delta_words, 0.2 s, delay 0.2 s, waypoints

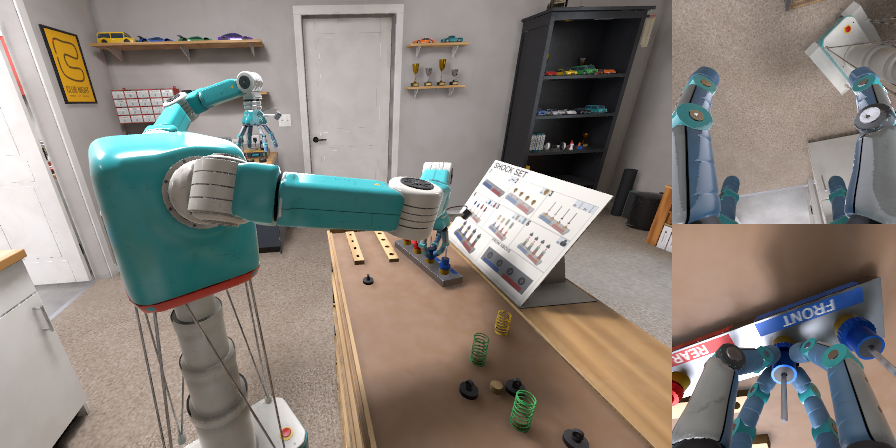R 252 402 774, 0 100 -1, -73 0 -68, 15, tips 0 -14 122, 15 0 122, 0 15 123, -15 0 123. L -293 148 1151, -1 100 -1, 61 0 -79, 126, tips 0 73 123, 73 0 123, 0 -73 123, -73 0 123. Base. Camera 1327, -1 37 93, 100 4 0

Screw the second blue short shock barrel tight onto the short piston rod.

R down 1 cw 36 close 15t500511494i483500491m500481490r519500489 L right 0 tipaway 0 B500500500
